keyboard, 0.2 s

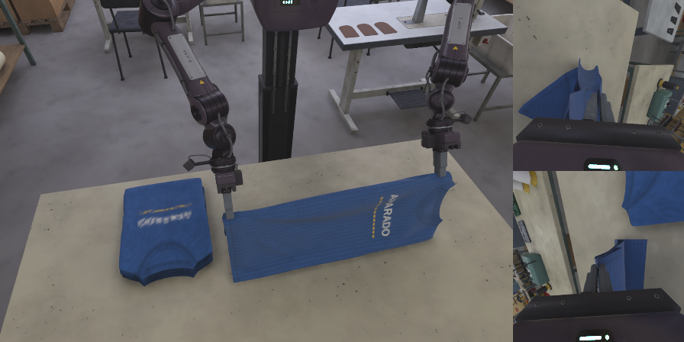R -78 761 554, 10 81 -57, -14 58 80, 3. L 532 755 697, 11 81 -57, 15 -58 -80, 5. Base. Camera 1000, -1 73 68, 100 1 0

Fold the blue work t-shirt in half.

R> a2 f8 w9 x1 L> a2 f9 w9 x1
